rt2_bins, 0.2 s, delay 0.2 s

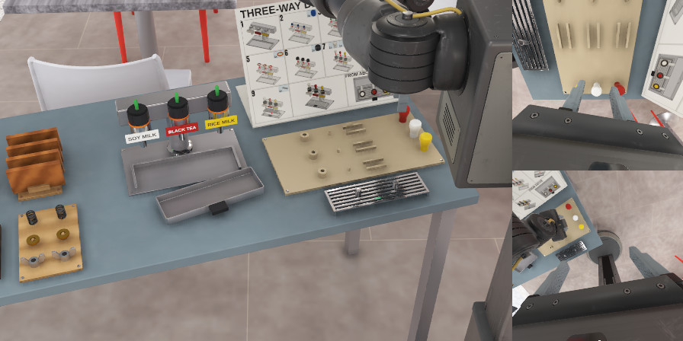R 457 -7 447, 0 0 -100, 0 -100 0, 110. L 519 154 118, 0 0 -100, 100 2 0, 45. Base. Camera -840 465 1131, 74 2 -67, 0 -100 -3

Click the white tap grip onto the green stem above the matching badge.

0 128 128 128 128 128 128 0 130 116 114 127 128 142 150 128 128 128
